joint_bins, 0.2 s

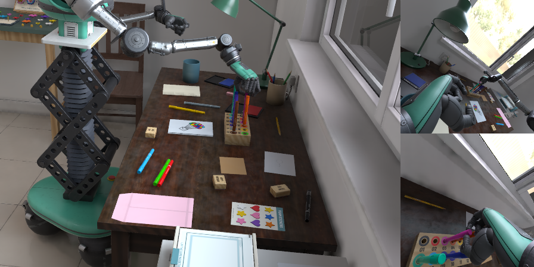R joints 50 8 -32 54 -7 -71 49, 674 -200 148, 3 -14 -99, 90 -43 9, 2, tips 18 34 106, 19 57 108, 6 45 63, -10 42 56, -22 42 51. L joints -19 20 32 113 106 -74 9, 353 259 273, -1 -99 -17, -100 1 0, 14, tips 17 -26 107, 18 -67 108, 6 -44 74, -10 -40 66, -22 -39 59. Torso joints 337. Base. Camera 538 -1815 780, -1 90 -44, 100 5 8

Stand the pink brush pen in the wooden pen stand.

128 128 128 127 128 129 128 0 128 128 128 128 128 128 128 128 128 128 128 128 128 128 128 128 128 128 128 128 128 128 37 128 128 128 128 128 128 128 128 128 128 128 128 128 128 128 128 128 128 128
